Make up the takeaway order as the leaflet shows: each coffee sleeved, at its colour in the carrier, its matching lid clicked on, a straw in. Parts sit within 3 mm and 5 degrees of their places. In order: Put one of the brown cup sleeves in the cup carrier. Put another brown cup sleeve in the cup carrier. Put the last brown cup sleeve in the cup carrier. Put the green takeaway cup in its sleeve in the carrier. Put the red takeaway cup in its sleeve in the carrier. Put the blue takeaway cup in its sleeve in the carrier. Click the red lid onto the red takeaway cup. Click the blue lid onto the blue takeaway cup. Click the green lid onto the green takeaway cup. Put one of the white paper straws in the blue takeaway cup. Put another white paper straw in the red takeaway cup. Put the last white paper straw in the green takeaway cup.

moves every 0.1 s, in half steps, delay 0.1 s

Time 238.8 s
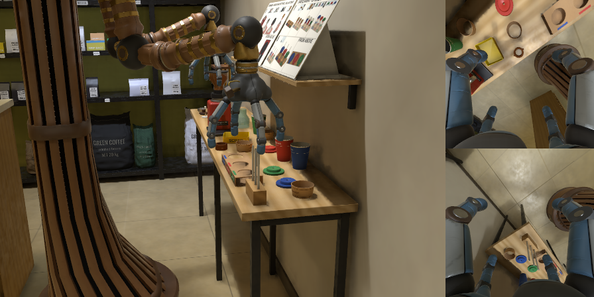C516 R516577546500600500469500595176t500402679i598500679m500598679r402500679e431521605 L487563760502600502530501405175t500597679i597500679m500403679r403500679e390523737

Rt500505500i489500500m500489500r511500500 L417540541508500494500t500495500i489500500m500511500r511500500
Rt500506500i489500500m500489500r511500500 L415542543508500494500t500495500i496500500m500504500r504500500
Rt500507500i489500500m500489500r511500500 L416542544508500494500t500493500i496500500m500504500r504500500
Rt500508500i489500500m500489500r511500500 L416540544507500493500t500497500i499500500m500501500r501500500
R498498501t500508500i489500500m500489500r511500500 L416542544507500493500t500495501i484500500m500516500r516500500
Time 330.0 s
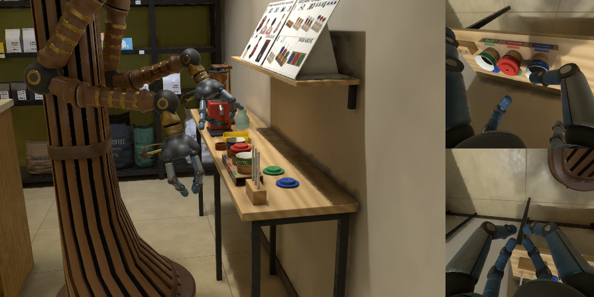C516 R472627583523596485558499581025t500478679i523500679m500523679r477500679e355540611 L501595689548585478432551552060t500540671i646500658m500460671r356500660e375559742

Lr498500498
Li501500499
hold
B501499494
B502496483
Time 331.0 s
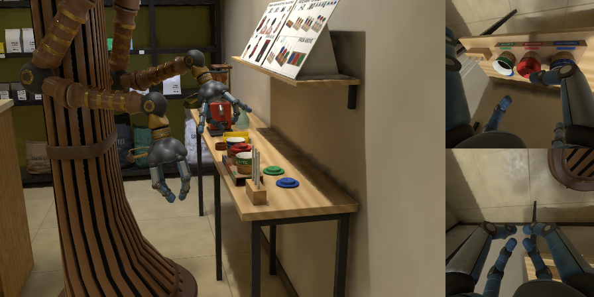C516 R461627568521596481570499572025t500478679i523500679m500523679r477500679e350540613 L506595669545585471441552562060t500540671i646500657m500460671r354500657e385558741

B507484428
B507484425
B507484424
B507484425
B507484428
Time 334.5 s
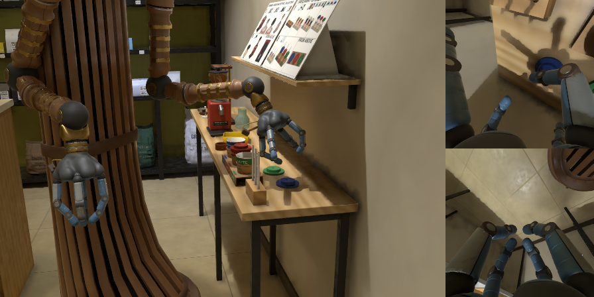C516 R403627531508596473597499524025t500478679i523500679m500523679r477500679e332540627 L559618627542583464419553527060t500540671i646500657m500460671r354500657e436562701

L505562521524494527500
L503544518525498529500
L500530514526500530500
L499522513525500532500
L498516511523500530500
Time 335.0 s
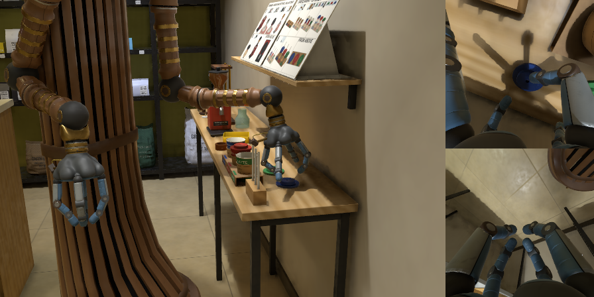C516 R403627530508596473597499524025t500478679i523500679m500523679r477500679e332540627 L559633633520597485409524533060t500540671i646500657m500460671r354500657e450563691

L500512510521502527500
L499508506515502521500
L498508504511500516500
hold
hold
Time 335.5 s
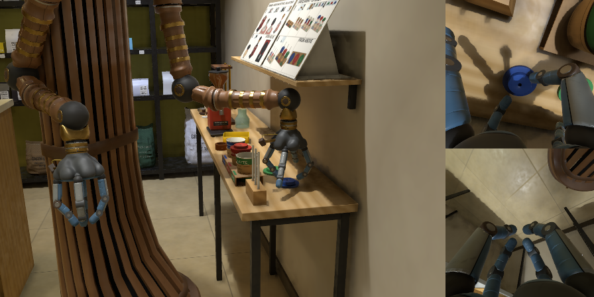C516 R403628530508596474597499524025t500478679i523500679m500523679r477500679e332540627 L559637636500600500406500535060t500540671i646500657m500460671r354500657e464561681

hold
hold
hold
L498508501
L498518501
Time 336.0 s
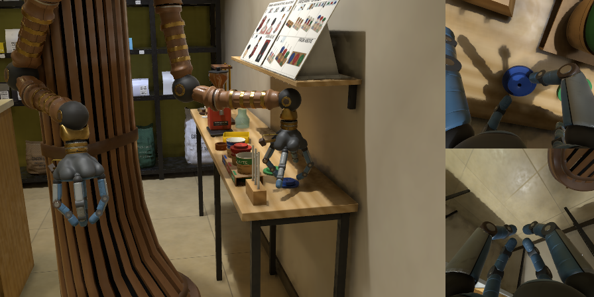C516 R403627530508596473597499524025t500478679i523500679m500523679r477500679e332540627 L559637636500600500406500535060t500540671i646500657m500460671r354500657e465561680

L498520501500502500500
L500516500t500498498m500503496
L498510501t500494493m500508492
L498510501m500505494
L498508501m500499501
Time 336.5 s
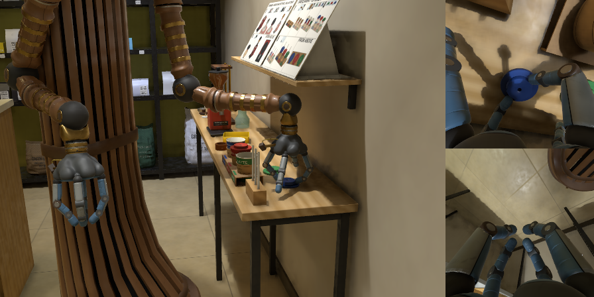C516 R403628530508596473597499524025t500478679i523500679m500523679r477500679e332540627 L558641636500600500407500536051t500536666i646500657m500465666r354500657e465561680

Lt500499502i499500501m500501500r501500501
Lt500500504i495500504m500506498r505500504
Lt500497502i493500506m500510495r507500506
Lt500496500i492500506r508500506
L498502501t500496499i492500506m500508495r508500506
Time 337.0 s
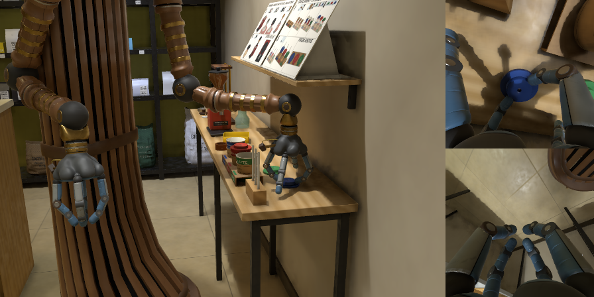C516 R403628530508596473597499524025t500478679i523500679m500523679r477500679e332540627 L559642636500600500407500536050t500535667i641500662m500466665r359500662e465561680

Lt500498498i492500506m500505496r508500506
L498500501i492500505r508500505
Li494500504r506500504
hold
Lt500496498
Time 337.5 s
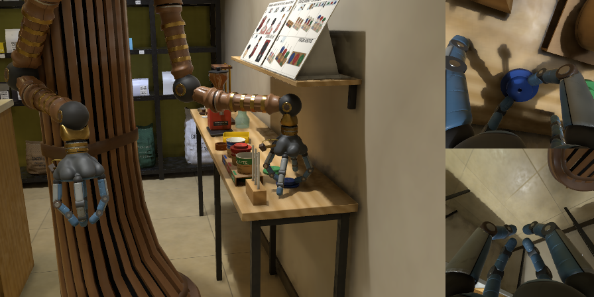C516 R403628530508596474597499524025t500478679i523500679m500523679r477500679e332540627 L559642636500600500407500536049t500536666i630500669m500467663r370500669e465561680

Lt500495496m500506497
hold
L498494501t500495496i498500501m500507497r502500501
L498490501t500494497i496500503r504500503
L498486501i494500504m500509496r506500504
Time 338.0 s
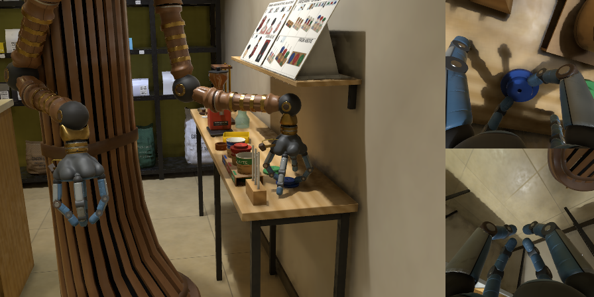C516 R403628530508596473597499524025t500478679i523500679m500523679r477500679e332540627 L559641636500600500407500536049t500535665i628500670m500466664r372500670e465561680

L498482504500500497500t500494497i493500504m501510495r507500504
L500482510499502488500
L500484517498506480500
L497484527499508474500i496500502r504500502
L497480534498510470500
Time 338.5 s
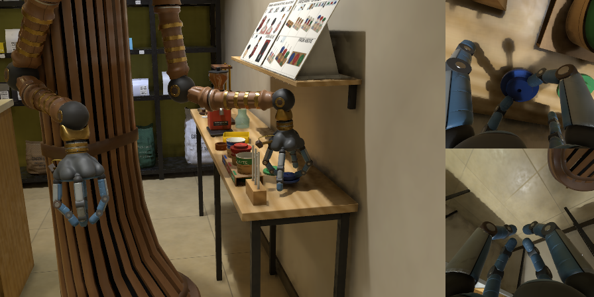C516 R403628530508596474597499524025t500478679i523500679m500523679r477500679e332540627 L559637638511599499408510538048t500534664i621500675m500466664r379500675e460562684

L492472537498510470500i496500502m500510494r504500502
L489462540499508471500
L482446544500508476500
L471430550499506481500
L462422554500506490500
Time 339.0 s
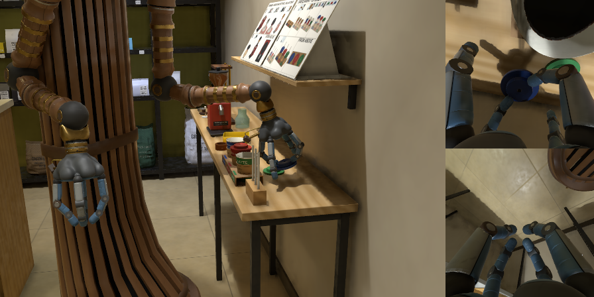C516 R403628530508596473597499524025t500478679i523500679m500523679r477500679e332540627 L557625649535594496417533546048t500534664i617500677m500466664r383500677e442562697

L456422555502504499500
L449428560502504506500
L443438565501504512500
L437452571503504518500e467490530
L432466574503504522500
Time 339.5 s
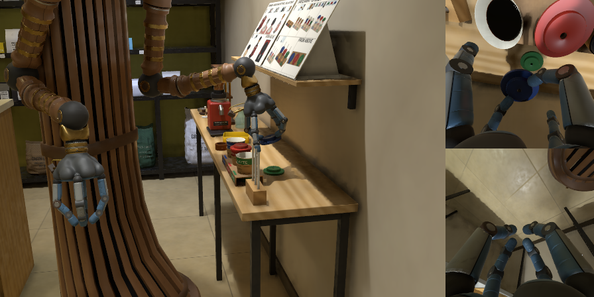C516 R403627531508596473597499524025t500478679i523500679m500523679r477500679e332540627 L543606665533594495419531550048t500534664i617500677m500466664r383500677e427559708

L430482578504506524500
L429494579504506524500
L429506579504506524500
L432516577506506525500
L441520569506506523500
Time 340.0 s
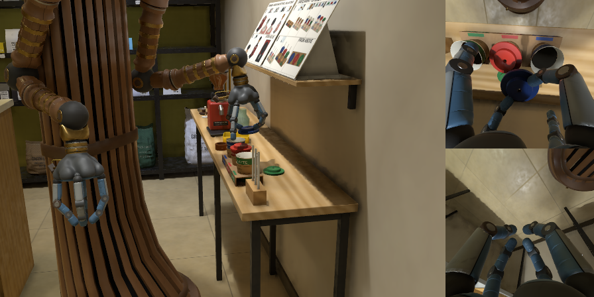C516 R403627531508596473597499524025t500478679i523500679m500523679r477500679e332540627 L523604686513599497418512555048t500534664i617500677m500466664r383500677e417556715

L450522557504504519500
L464522540503502515500
L478518525501502509500
L489510512
L497504502501500502500
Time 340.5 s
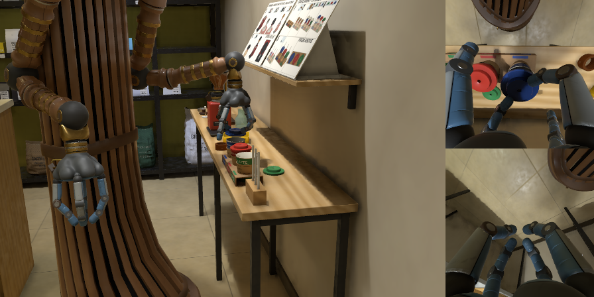C516 R403627531508596473597499524025t500478679i523500679m500523679r477500679e332540627 L513609698500600499419501558048t500534664i617500677m500466664r383500677e412553718

hold
hold
hold
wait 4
L504516499498500497500
L507530500495500493500
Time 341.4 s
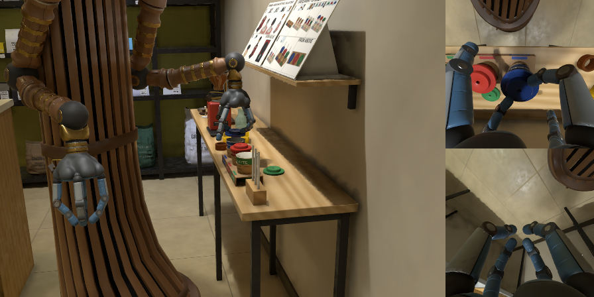C516 R403627531508596473597499524025t500478679i523500679m500523679r477500679e332540627 L513609698500600500419500558048t500534664i617500677m500466664r383500677e412553718

L504532499
L500526500
L500518500499500498500t500495498i499500500m500511494r501500500
L500516500
L502520499
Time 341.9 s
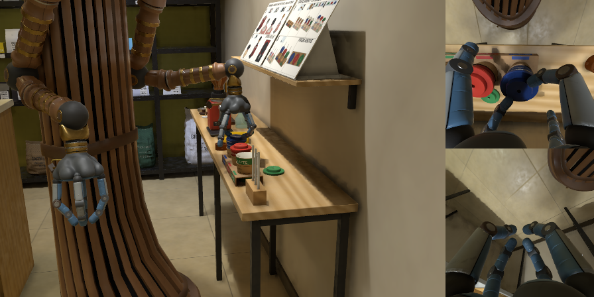C516 R403627531508596473597499524025t500478679i523500679m500523679r477500679e332540627 L514615698503600498419504558049t500534663i616500677m500465664r384500677e410552718

L502524499
L502526499
L502530499
hold
L502528499
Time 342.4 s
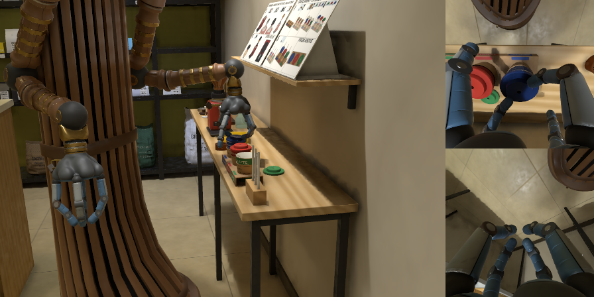C516 R403628531508596473597499524025t500478679i523500679m500523679r477500679e332540627 L514616698502600499419503558049t500534661i616500677m499465663r384500677e411553718

hold
hold
L502516499
L502502499
L502490499
L502478499
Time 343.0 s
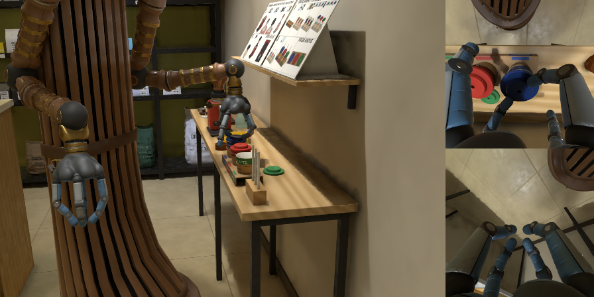C516 R403628531508596473597499524025t500478679i523500679m500523679r477500679e332541627 L514615698502600498419503559048t500534663i616500677m499466663r384500677e411553718

L500470500t500493497m501510495
L498470501
L497482500
hold
hold
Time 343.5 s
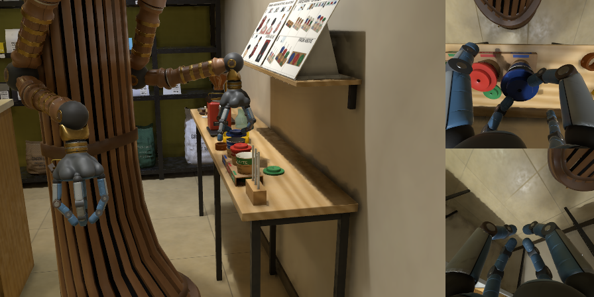C516 R403627531508596473597499524025t500478679i523500679m500523679r477500679e332540627 L514609698503600497419504558048t500534665i616500677m500467664r384500677e410553718

hold
L501514502
L501528502502500499500
L500530500
L499524498t500493495m500509495
L499518498
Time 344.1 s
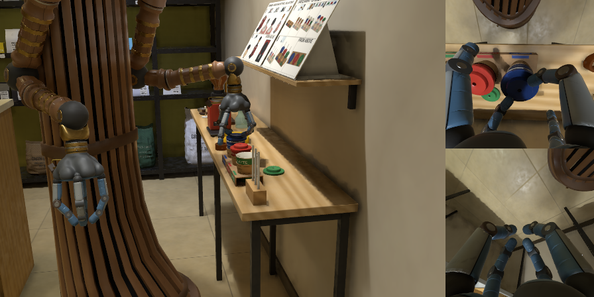C516 R403627531508596473597499524025t500478679i523500679m500523679r477500679e332540627 L514614698503600498419504558048t500534665i616500677m500467664r384500677e410552719

L500516500
L502518499
L500522497t500496500m501512494
L500524497499500498500
L502528499
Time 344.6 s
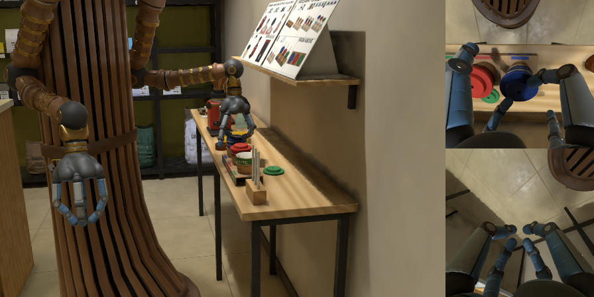C516 R403627531508596473597499524025t500478679i523500679m500523679r477500679e332540627 L514616698503600499419503558049t500533660i616500677m499464663r384500677e410552719

hold
hold
L502514499
L502502499
L502488499
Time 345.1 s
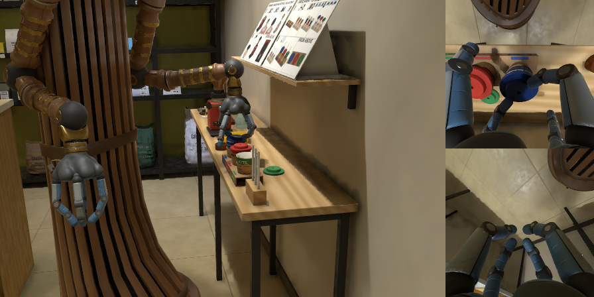C516 R403628531508596473597499524025t500478679i523500679m500523679r477500679e332540627 L514616698503600499419503559049t500533661i616500677m499464663r384500677e411553718

L500476500
L498468501t500493497m500510495
L499470498
L499484498
L500494500
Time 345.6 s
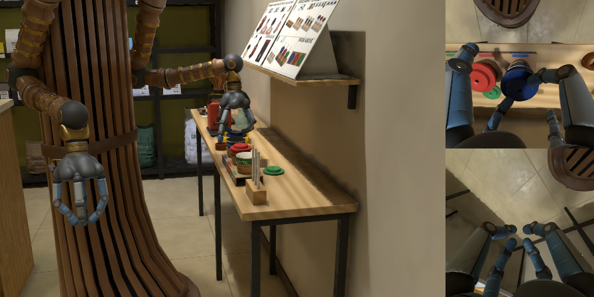C516 R403627531508596473597499524025t500478679i523500679m500523679r477500679e332540627 L514610698504600498419504558048t500534664i616500677m500467663r384500677e410552718

hold
hold
L500516497504500499500
L499530496506500498500t500493496m500509496
L499530498506500498500
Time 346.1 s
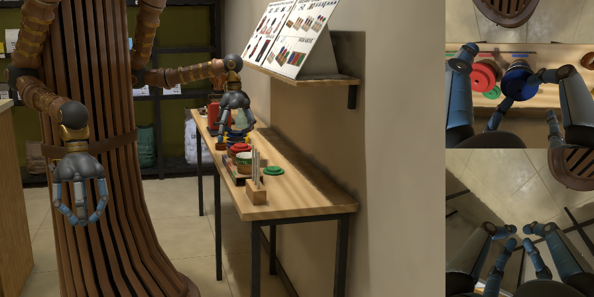C516 R403627531508596473597499524025t500478679i523500679m500523679r477500679e332540627 L514612698504600500419504558048t500534664i616500677m499466663r384500677e410552719

L500526500
L499520498
L499516498
L499520498
L499522498t500495499m501512494
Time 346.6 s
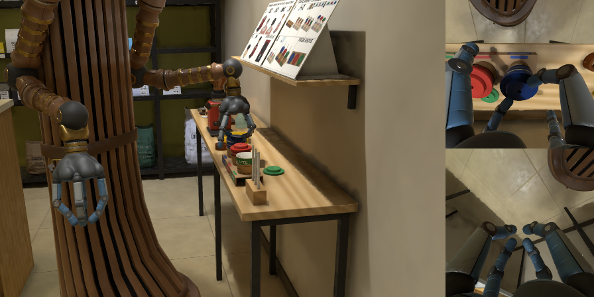C516 R403627531508596473597499524025t500478679i523500679m500523679r477500679e332540627 L514615698505600502419503558049t500533662i616500677m499465664r384500677e409552719

L500526497
L500528497
L500528497
hold
hold
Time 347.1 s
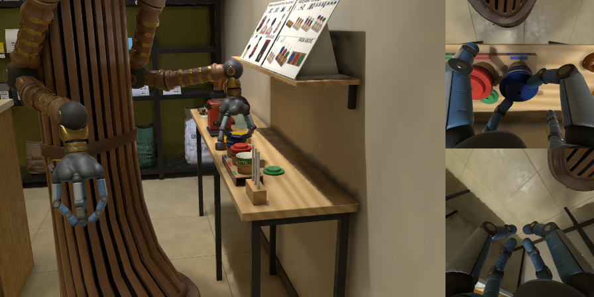C516 R403628531508596473597499524025t500478679i523500679m500523679r477500679e332540627 L514616698504600503419502559049t500533660i616500677m499464663r384500677e410552719

L502514499
L502502499
L502488499
L499476498
L499468498
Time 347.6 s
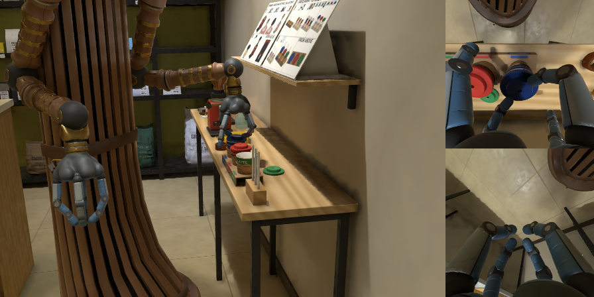C516 R403627531508596473597499524025t500478679i523500679m500523679r477500679e332541627 L514614698504600502419502559048t500534664i616500677m500466663r384500677e410552719

L499470498
L500482500
Lt500493496m500509495
hold
hold
hold
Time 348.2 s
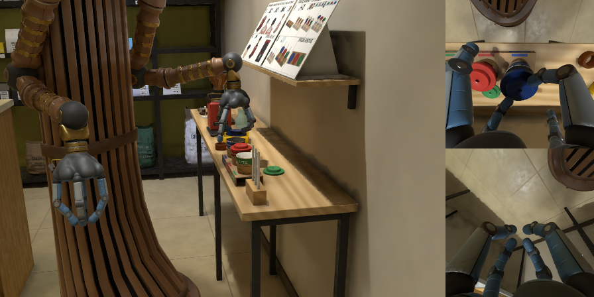C516 R403627531508596473597499524025t500478679i523500679m500523679r477500679e332540627 L514609698505600502419503558048t500534664i616500677m500466663r384500677e410552719

L497510500503500498500
L494520499508500494500
L493522497507500495500t500493496m499509496
L494520499505500497500
L499518498
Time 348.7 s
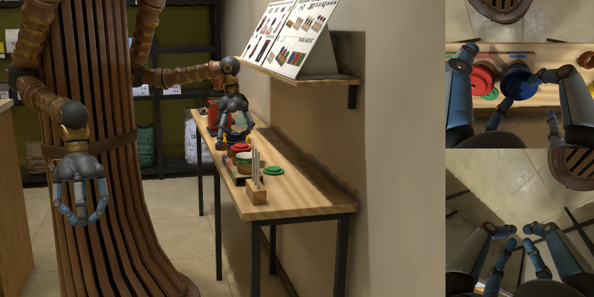C516 R403627531508596473597499524025t500478679i523500679m500523679r477500679e332540627 L513613698508600506419503559048t500534664i616500677m499466664r384500677e408551720

L500514500
L500512500
L500510500
L500512500
L500516500
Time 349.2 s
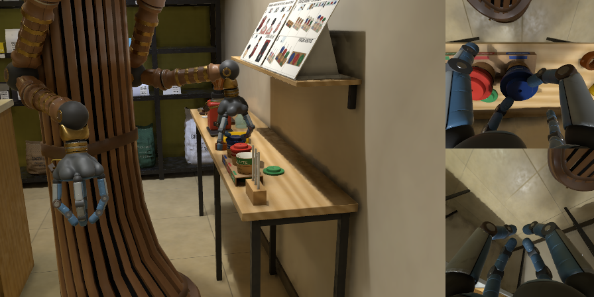C516 R403627531508596473597499524025t500478679i523500679m500523679r477500679e332540627 L513616698509599507419503559048t500534664i616500677m499466663r384500677e407551721

L500518500
L500518500
hold
Lt500495499m501512495
L500514500
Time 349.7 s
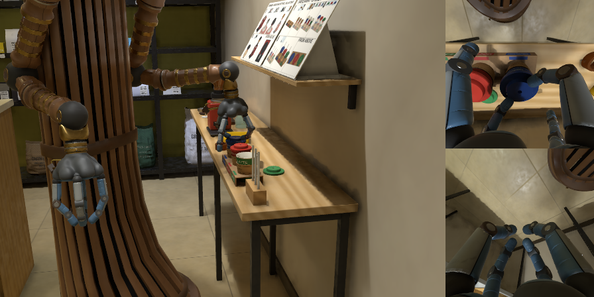C516 R403627531508596473597499524025t500478679i523500679m500523679r477500679e332540627 L513617698509599507419503559049t500534663i616500677m499465662r384500677e407551721

hold
hold
L500508500
L500502500
L500498500
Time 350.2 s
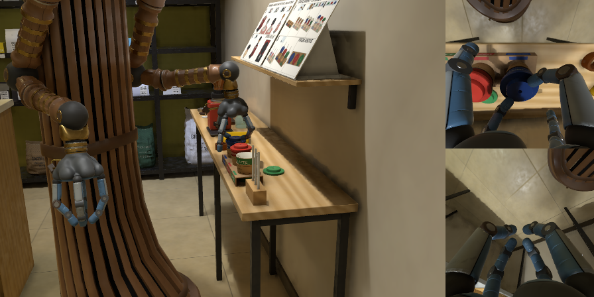C516 R403627531508596473597499524025t500478679i523500679m500523679r477500679e332540627 L513617698509599507419503559049t500535663i616500677m499466662r384500677e407551721

L500494500
L498490501500502500500
L498488501500506500500
L500490500500512500500
L500492500500516500500t500492495m500509495
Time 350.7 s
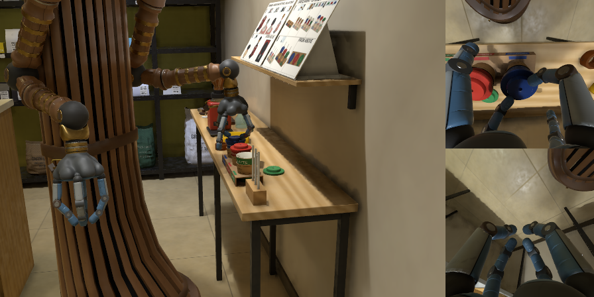C516 R403627531508596473597499524025t500478679i523500679m500523679r477500679e332540627 L513615698509599506421503561047t500535665i616500677m500468663r384500677e407551721

L498494501500520500500
L498498501500520500500t500496497m500506497
L500500500500516500500t500499499m500503499
L500500500500510500500t500503503i530500481m500494505r470500481
Lt500502503
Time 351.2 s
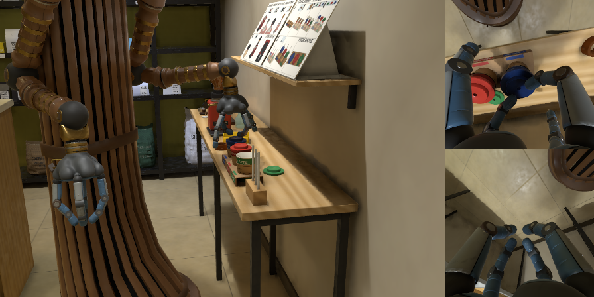C516 R403627531508596473597499524025t500478679i523500679m500523679r477500679e332540627 L513614698509599505432503573031t500528660i617500677m500477658r383500677e407549725

hold
Lt500497501m500500501
L502500499t500498499m500503499
L503502498t500499500i501500499m500501500r499500499
L502504499t500499500m500501500
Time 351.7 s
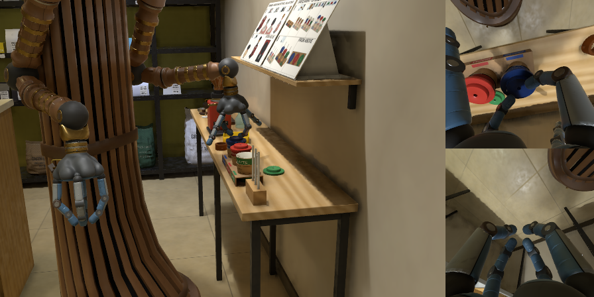C516 R403627531508596473597499524025t500478679i523500679m500523679r477500679e332540627 L513614698510599505433503574035t500528662i645500658m500473662r355500658e407549725

L500506500t500497499i499500501m500503498r501500501
L500508500t500497500i501500499m500502500r499500499
L500510500t500499499i501500499m500502499r499500499
L500512497t500498499i498500502m500505498r502500502
L500516497t500496499i493500505m500508496r507500505
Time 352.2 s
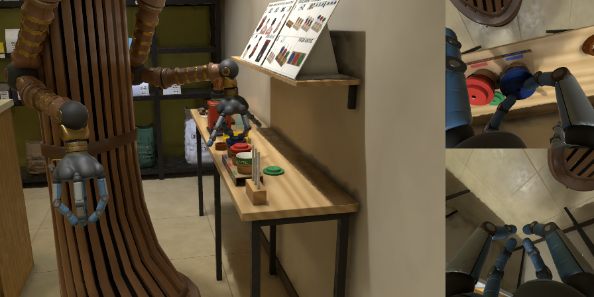C516 R403627531508596473597499524025t500478679i523500679m500523679r477500679e332540627 L513616698509599505433503574030t500525660i644500659m500475661r356500659e408549725

L500520497i491500507r509500507
L503520498i491500507r509500507
L504522495i496500503r504500503
L504522495i498500501r502500501
L504524495
